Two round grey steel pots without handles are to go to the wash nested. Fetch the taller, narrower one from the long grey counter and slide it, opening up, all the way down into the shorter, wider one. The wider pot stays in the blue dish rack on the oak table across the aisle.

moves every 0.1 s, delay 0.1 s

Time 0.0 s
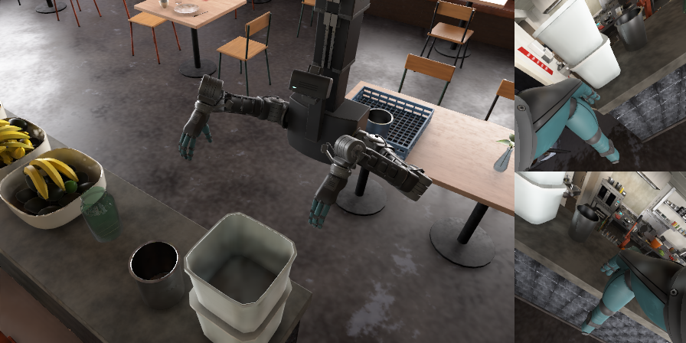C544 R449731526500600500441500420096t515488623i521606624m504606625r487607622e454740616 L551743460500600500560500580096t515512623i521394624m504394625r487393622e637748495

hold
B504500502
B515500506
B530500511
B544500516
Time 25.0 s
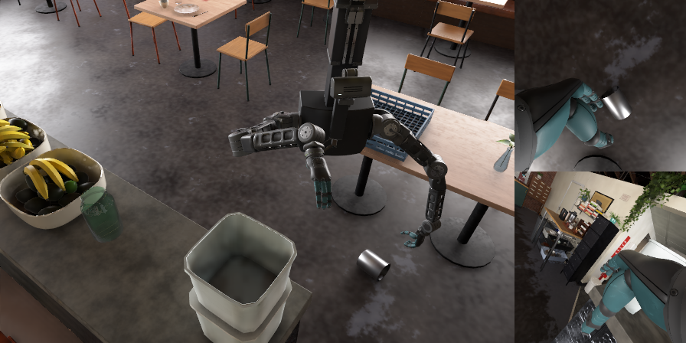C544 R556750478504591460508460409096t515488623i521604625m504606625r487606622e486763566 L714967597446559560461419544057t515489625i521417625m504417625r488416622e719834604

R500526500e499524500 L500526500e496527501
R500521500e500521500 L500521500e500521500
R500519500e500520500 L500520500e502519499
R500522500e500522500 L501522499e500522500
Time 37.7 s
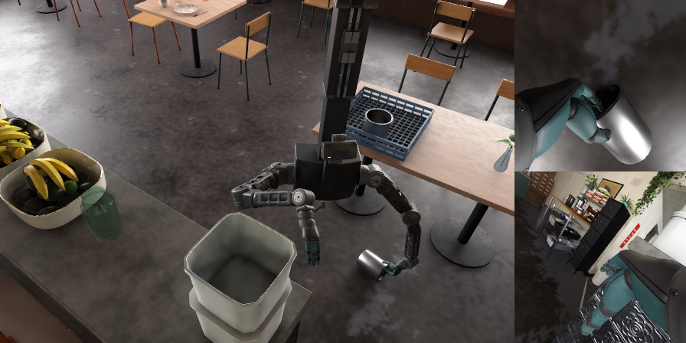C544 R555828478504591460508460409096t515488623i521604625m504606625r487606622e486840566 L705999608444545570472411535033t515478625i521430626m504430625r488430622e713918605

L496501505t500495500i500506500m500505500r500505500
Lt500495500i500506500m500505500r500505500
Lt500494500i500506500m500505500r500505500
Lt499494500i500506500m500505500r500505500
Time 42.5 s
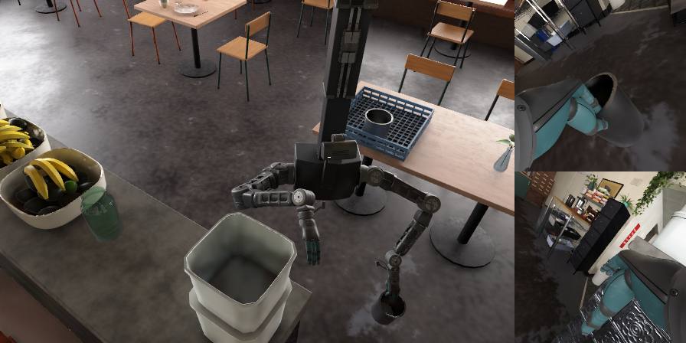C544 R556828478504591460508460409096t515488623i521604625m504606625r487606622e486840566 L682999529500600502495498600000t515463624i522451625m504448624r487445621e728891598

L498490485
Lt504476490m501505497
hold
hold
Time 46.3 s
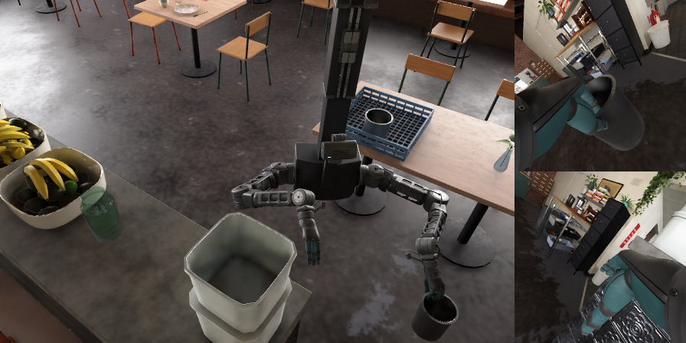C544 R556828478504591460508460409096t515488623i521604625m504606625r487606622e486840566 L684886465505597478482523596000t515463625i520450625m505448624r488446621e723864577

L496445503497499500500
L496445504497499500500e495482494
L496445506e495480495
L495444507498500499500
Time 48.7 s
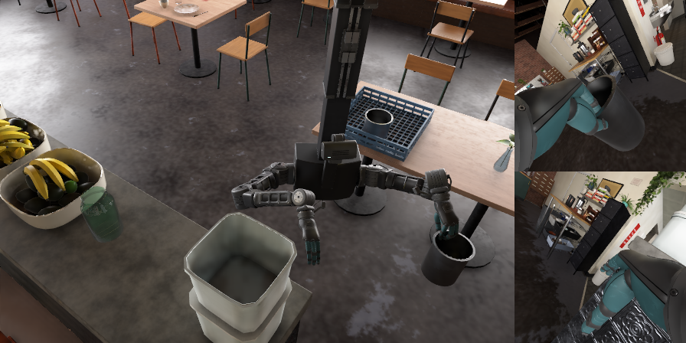C544 R556828478504591460508460409096t515488623i521604625m504606625r487606622e486840566 L676808482506596474481526595000t515463625i521450626m505448624r488446621e707833568

hold
B500500501
B501500505
Li499506497 B501499511
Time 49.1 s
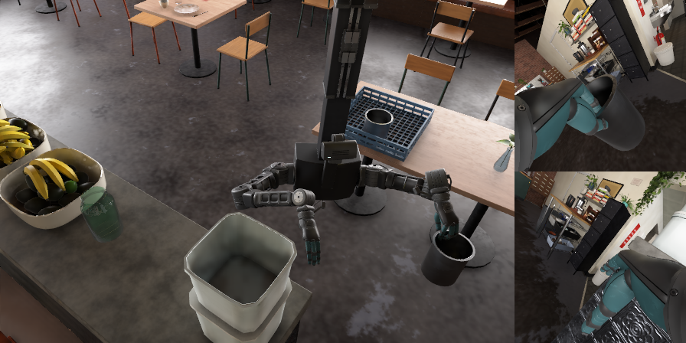C544 R556828478504591460509460409096t515488623i521604625m504606625r487606622e487840565 L677808482506597474481526595000t515463624i522450626m505448624r488446621e708833568

B502498517
B503498522
B503498528
L501498499499500500500 B504497534
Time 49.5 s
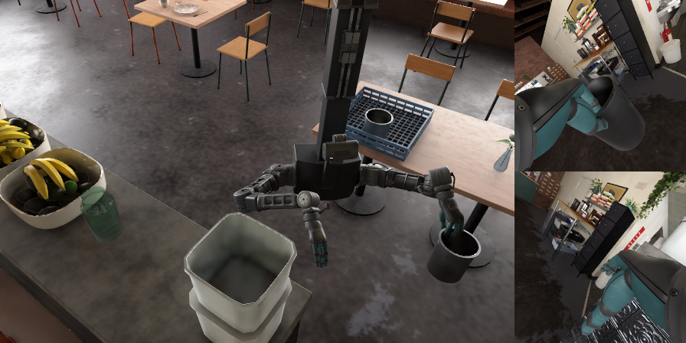C544 R565828475507591460514460410096t515488623i521604625m504606625r487606622e490840558 L686808487507596475475526593000t515463624i522450626m505448624r488446621e711833575

B505496539
B505496544
B506495549
B507494555
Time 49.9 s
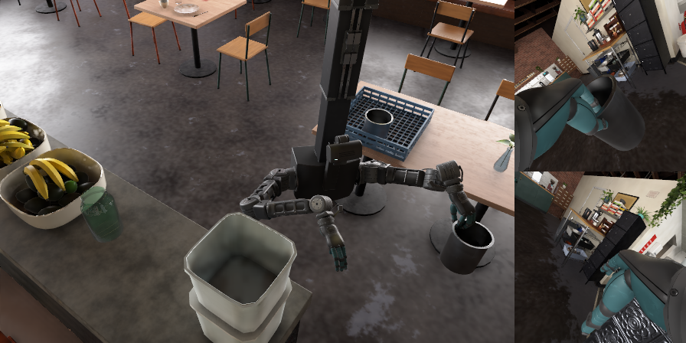C544 R584828471512591461526460412096t515488623i521604625m504606625r487606622e499840543 L702808497510596476463526589000t515462624i522450626m505448624r488446621e716833588

L500499500 B507493559
B508491563
B508490567
B509489571
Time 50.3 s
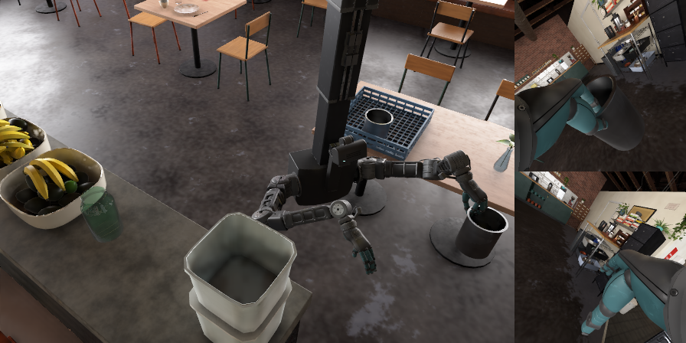C544 R611828468518592464541460418096t515488623i521604625m504606625r487606622e514840524 L722808516515596478448526581000t515462624i522450626m505448624r488446621e719833607

B509488574
B509486577
B508485580
B508484583
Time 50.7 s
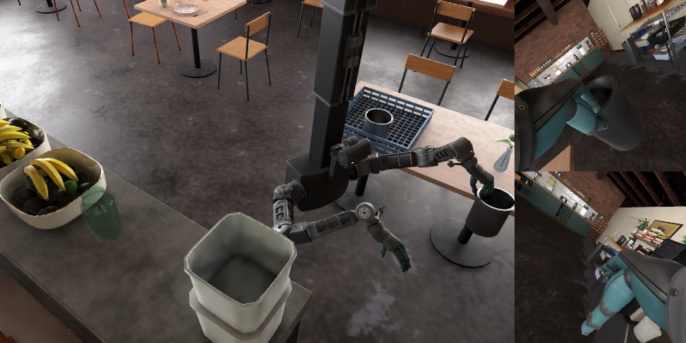C544 R643828471526592469558460429096t515488623i521604625m504606625r487606622e536840504 L740808543519596482431527567000t516462624i522450626m505448624r488446621e717833631

B507482585
B506481586
B505480587
B504480588
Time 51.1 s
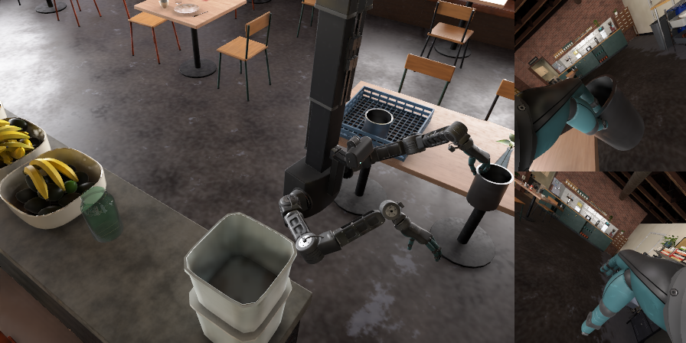C544 R674828484533592477574460446096t515488623i521604625m504606625r487606622e562840489 L750808578523596487416527548000t515462624i522450626m505448624r488446621e706833658

B503479589
B502479590
B500479589
B498479588
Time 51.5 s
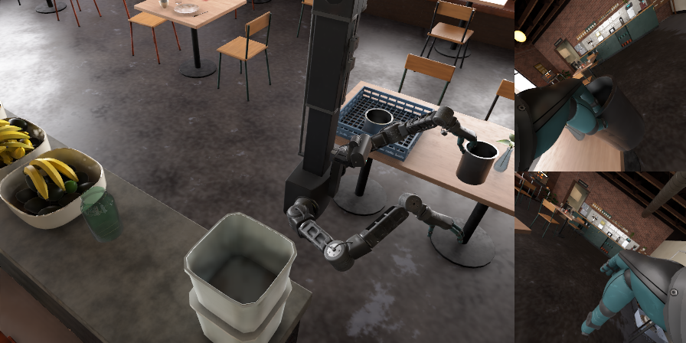C544 R700828506538592486586460467096t515488623i521604625m504606625r487606622e591840482 L750808616526596493407527525000t515462624i522449626m505448624r488446621e686833682

B497480587
B497481586
B496482584
B494483582
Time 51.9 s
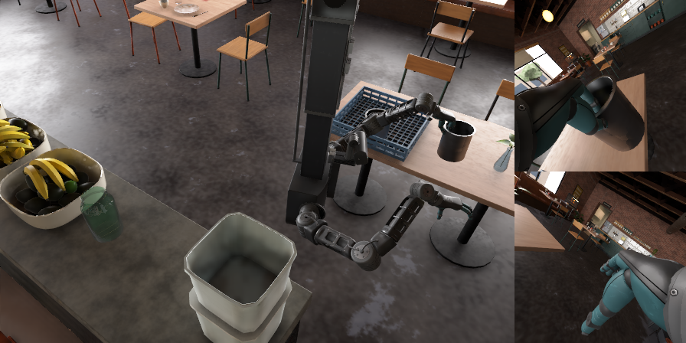C544 R717828534540592496591460490096t515488623i521604625m504606625r487606622e618840483 L738808653527596500404527500000t516462624i522449626m505448624r488446621e660833700

B493484579
B493486576
B493487573
B493489570
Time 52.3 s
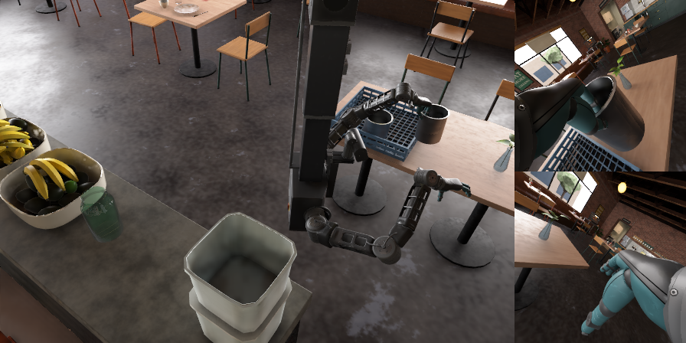C544 R724828563540592505591460510096t515488623i521604625m504606625r487606622e639840492 L718808684526596506406526479000t516462624i522449626m505448624r488446621e631833713

B493490566
B494491562
B494492557
B494494553
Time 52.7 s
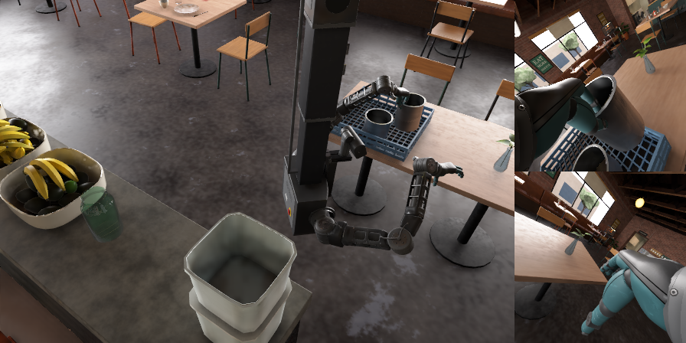C544 R726828589538592512587460527096t515488623i521604625m504606625r487606622e655840503 L697808706524596511411526462000t515462624i522449626m505448624r488446621e606833719

B494495548
B495496543
B496496537
B497497532
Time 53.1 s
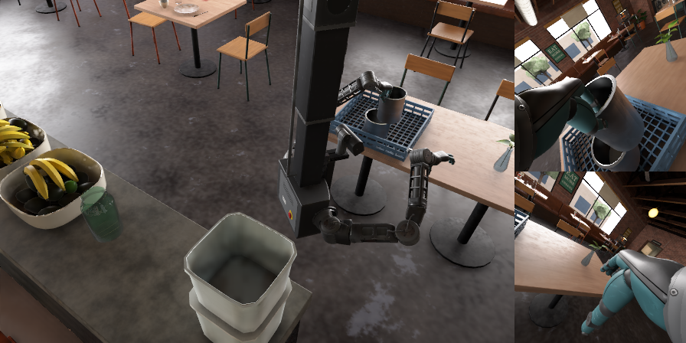C544 R723828608537592517583460538096t515488623i521604625m504606625r487606622e664840513 L679808720523596514417526451000t516462624i522449626m505448624r488446621e588833721

B497498526
B497499521
B498499515
B499499509
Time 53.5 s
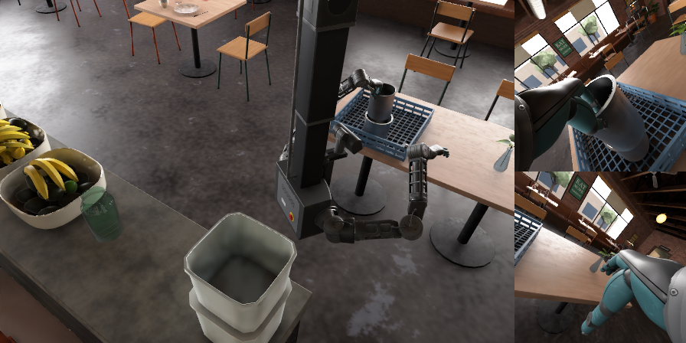C544 R721828617535592519581460543096t515488623i521604625m504606625r487606622e668840519 L670808727522596515420526446000t516462624i522449626m505448624r488446620e579833721

hold
hold
hold
hold
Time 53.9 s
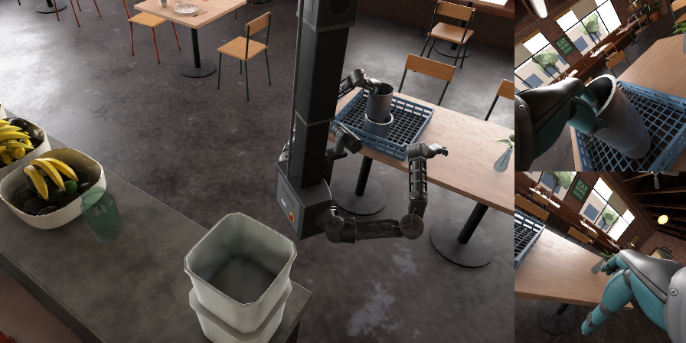C544 R721828618535591520580460544096t515488623i521604625m504606625r487606622e668840519 L669808727521596515421526445000t516462624i522449626m505448624r488446621e578833721

hold
hold
hold
hold
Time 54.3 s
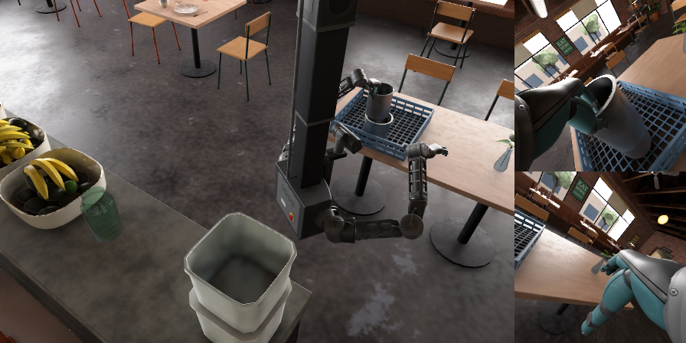C544 R721828618535591520580460544096t515488623i521604625m504606625r487606622e668840519 L669808727521596515421526445000t516462624i522449626m505448624r488446620e578833721

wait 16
Li499507497m500505497
hold
hold
hold
hold
hold
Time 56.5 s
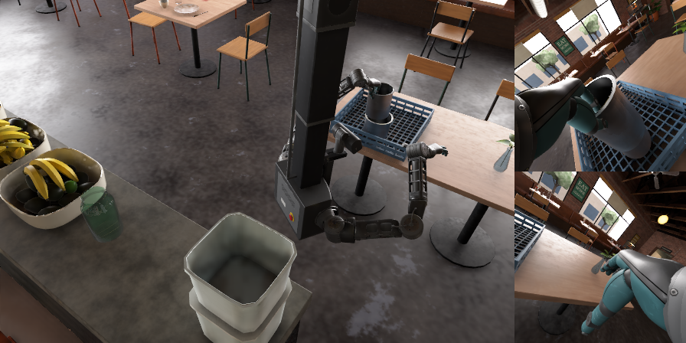C544 R721828618535591520580460544096t515488623i521604625m504606625r487606622e668840519 L669808727521596515421526445000t516462624i522449626m504448624r488446620e578833721

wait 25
L507499507501500500500
L514500515501499502500
L521502521501499503500
L524503523501499503500
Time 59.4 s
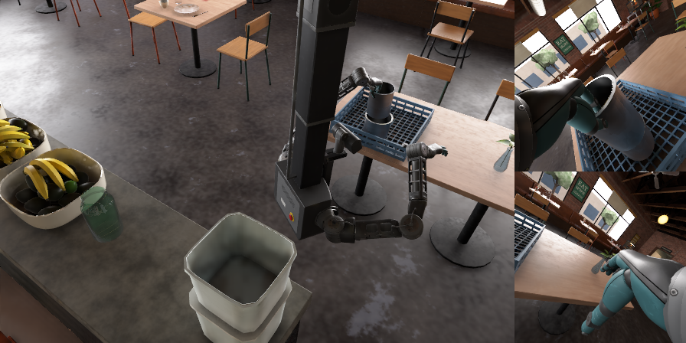C544 R721828618535591520580460544096t515488623i521604625m504606625r487606622e668840519 L674808732518597516420524445000t516462624i522449626m504448624r488446620e582832719

L520507521
L514508515501500501500
L506506508
hold
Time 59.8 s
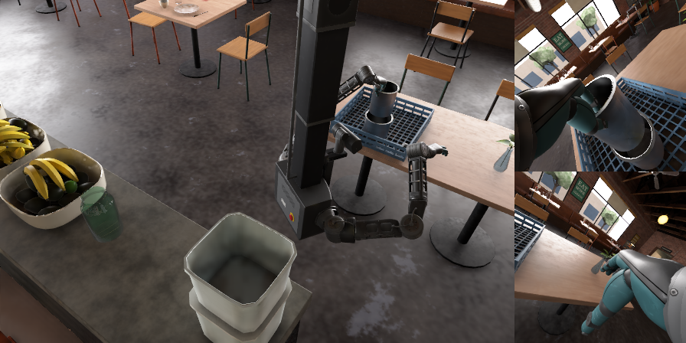C544 R721828618535591520580460544096t515488623i521604625m504606625r487606622e668840519 L681812739515598516420522444000t516462624i522449626m504448624r488446620e587831716

hold
L501499500501500499500r500503498
hold
hold
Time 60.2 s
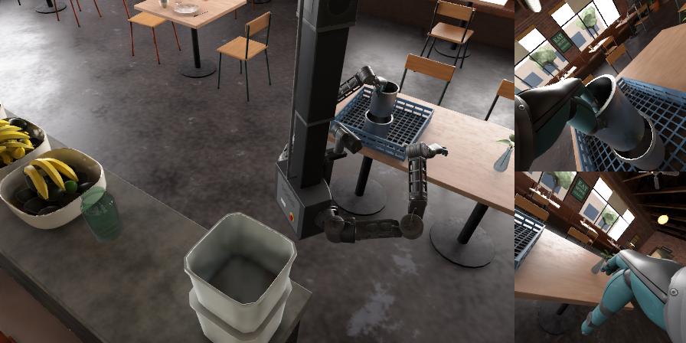C544 R721828618535591520580460544096t515488623i521604625m504606625r487606622e668840519 L681812739516597517420522444000t516462624i522449626m504448624r488447620e587832716

hold
hold
hold
hold
hold
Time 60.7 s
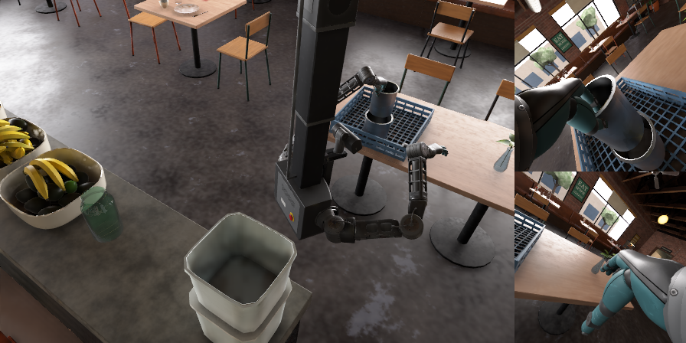C544 R721828618535591520580460544096t515488623i521604625m504606625r487606622e668840519 L681812739516597516420522444000t516462624i522449626m504448624r487446620e587832716

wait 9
Lr500502499
hold
hold
hold
hold
hold
hold
L500504501
L501509501
L501512501500500500500
L501510500
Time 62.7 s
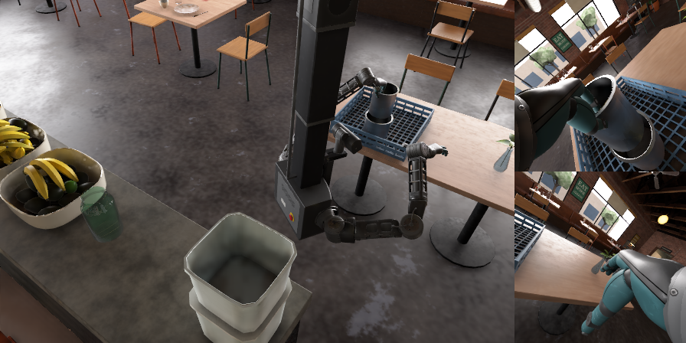C544 R721828618535591520580460544096t515488623i521604625m504606625r487606622e668840519 L681815739515597516420522444000t516462624i522449626m504448624r487446620e586834718

L501509500
L501508500
L500508501
L500509501
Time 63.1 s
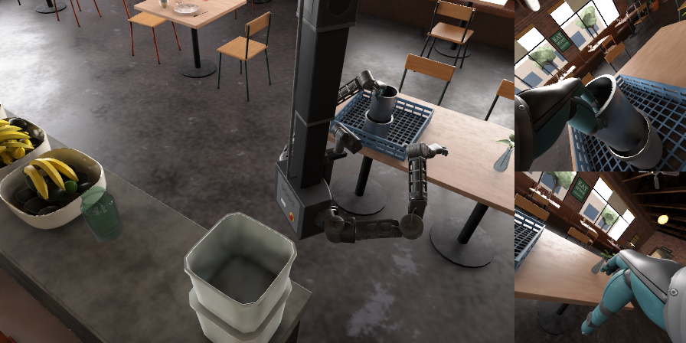C544 R721828618535591520580460544096t515488623i521604625m504606625r487606622e668840519 L681819739515597516420522444000t516462624i522449626m504448624r487446620e585837720

L500509500
L500509500e496503504
L500513500e492505506
L500518501
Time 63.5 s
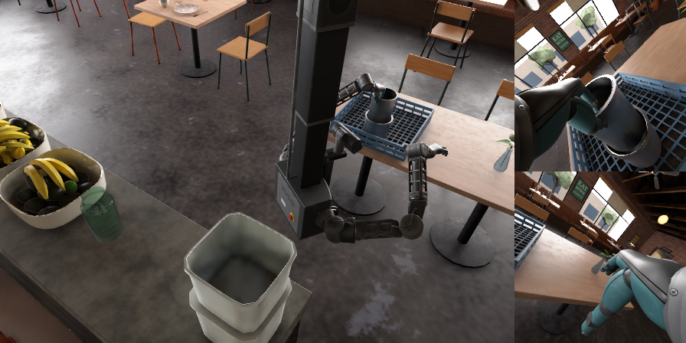C544 R721828618535591520580460544096t515488623i521604625m504606625r487606622e668840519 L681824739515597516420522444000t516462624i522449626m504448624r487446620e582839722

L500523501
L500527501t503475489i498508496
L501530500
L501530500
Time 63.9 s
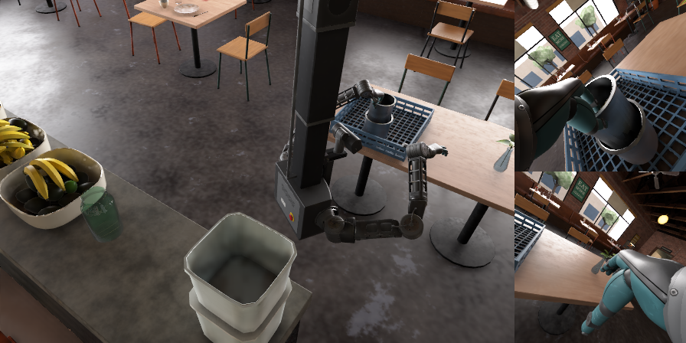C544 R721828618535591520580460544096t515488623i521604625m504606625r487606622e668840519 L681836739515597516420522444000t515462624i520449626m504448624r487446620e579845725

L500529500
L500526500
L500522501
L500517501
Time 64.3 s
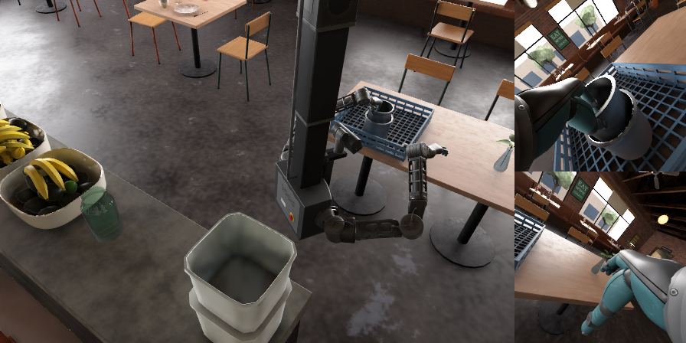C544 R721828618535591520580460544096t515488623i521604625m504606625r487606622e668840519 L681848739515598516420522444000t515462624i520449626m504448624r487446620e575851728

L500511501
L501507500
L501504500
L500503500
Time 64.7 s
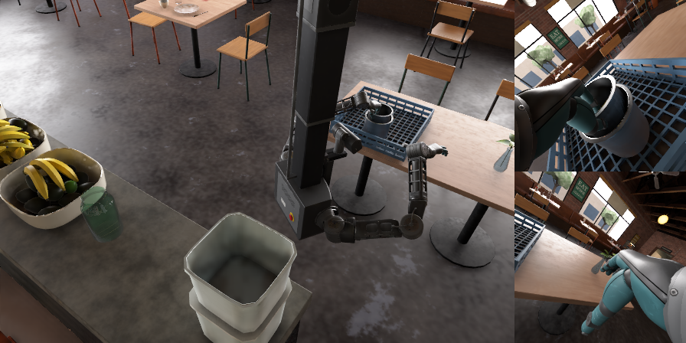C544 R721828618535591520580460544096t515488623i521604625m504606625r487606622e668840519 L681852739515598516420522444000t515462624i520449626m504448624r487446620e574853728

hold
hold
hold
hold
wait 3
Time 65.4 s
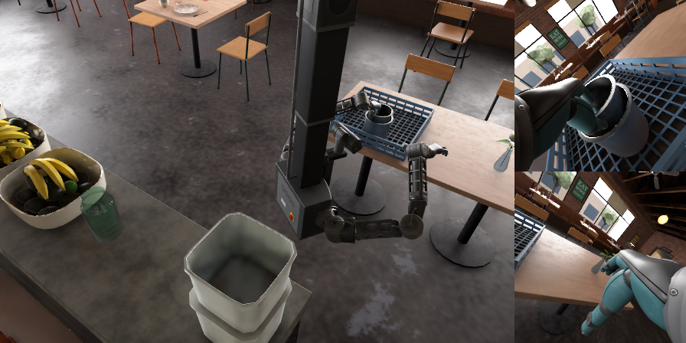C544 R721828618535591520580460544096t515488623i521604625m504606625r487606622e668840519 L681852739515598516420522444000t515462624i520449626m504448624r487446620e574853729

Lt503475489r501501500
hold
hold
hold
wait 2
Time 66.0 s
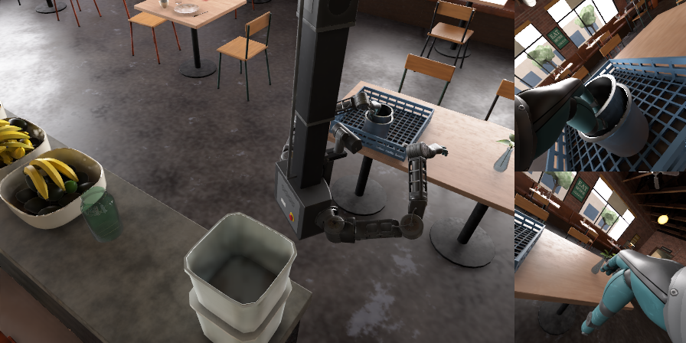C544 R721828618535591520580460544096t515488623i521604625m504606625r487606622e668840519 L681852739515597516420522444000t515462624i520449626m504448624r488446620e574853729

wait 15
Lt503476490i500505498
L500499501500499500500t501488496i500503499m500503499r500501500
L500498501t500501500i500499500m500499500r500499500
L501497500500500500500t500502500i500498501m500498500r500498500
L500497500t500503500i499492502m500496500r500496500
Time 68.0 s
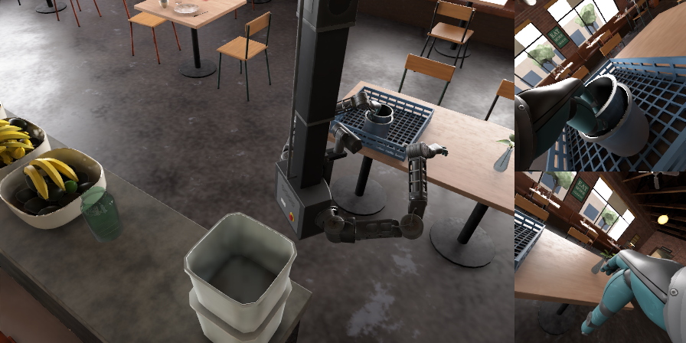C544 R721828618535591520580460544096t515488623i521604625m504606625r487606622e668840519 L681852739515598516420521444001t514465625i520449626m504447624r488445621e574853728

L500496500t501509500i500484501m500488501r500488500
L500495500t501523499i500475500m500482501r500482501e501494499
L500491499t500520499i501477499m500478501r500479501
L500485499t500512499i501485498r500488501
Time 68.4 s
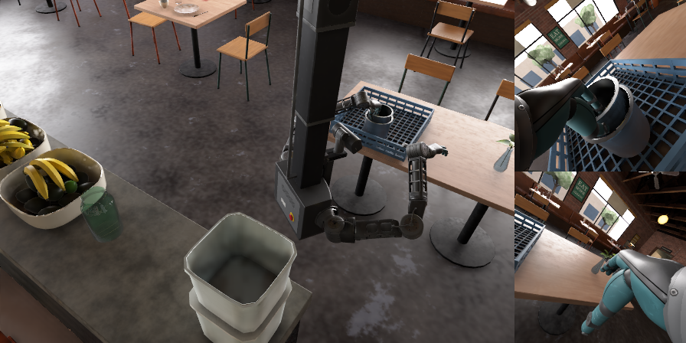C544 R721828618535591520580460544096t515488623i521604625m504606625r487606622e668840519 L681850739515598516420522444034t515480625i520430627m504432625r488430621e574851728

L500479499t500503500i501494499r499493500
L499473499m500497500
L494467496
L489464492
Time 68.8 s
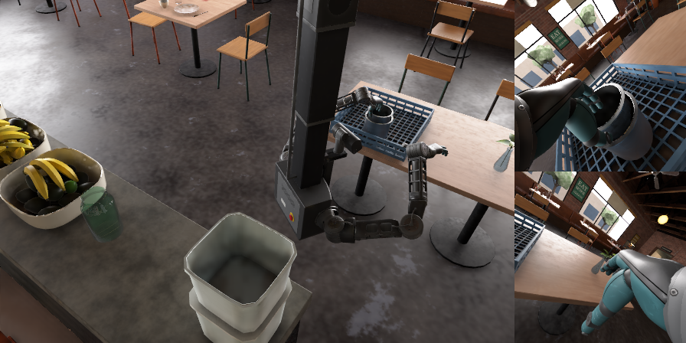C544 R721828618535591520580460544096t515488623i521604625m504606625r487606622e668840519 L681840739515598516420521444052t515487624i521420626m504420625r487419622e577847726

L484467489
L482472487
L482477487
L486483489e493491500
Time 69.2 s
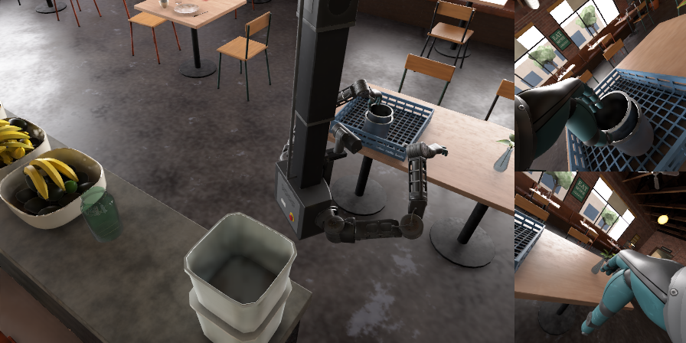C544 R721828618535591520580460544096t515488623i521604625m504606625r487606622e668840519 L674827734515597516420522444052t515487624i521420626m504420625r487419622e577842725

L492491494
L497496498
hold
hold
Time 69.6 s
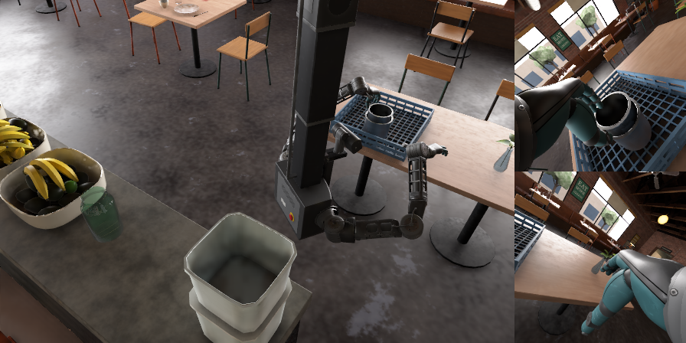C544 R721828618535591520580460544096t515488623i521604625m504606625r487606622e668840519 L671823732515598516420522444052t515487624i521420626m504420625r487419622e576840725

hold
hold
hold
hold
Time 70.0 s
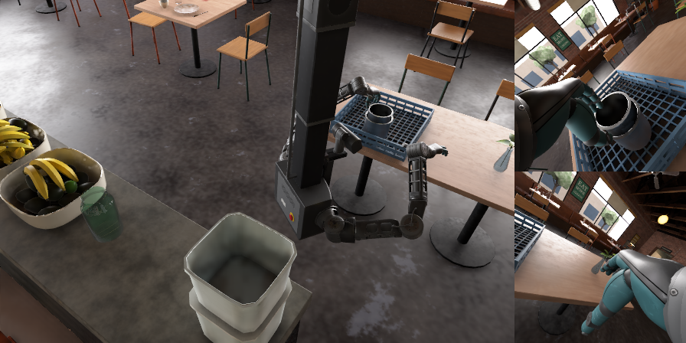C544 R721828618535591520580460544096t515488623i521604625m504606625r487606622e668840519 L671823732515598516420522444052t515487624i521420626m504420625r487419622e576840725

hold
hold
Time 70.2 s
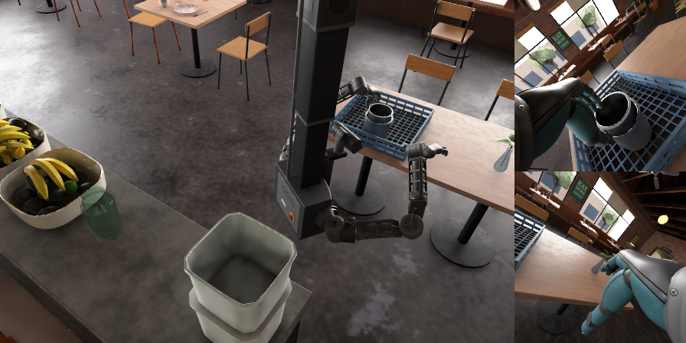C544 R721828618535591520580460544096t515488623i521604625m504606625r487606622e668840519 L671823732515598516420522444052t515487624i521420626m504420625r487419622e576840725

hold
hold
hold
hold
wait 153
done
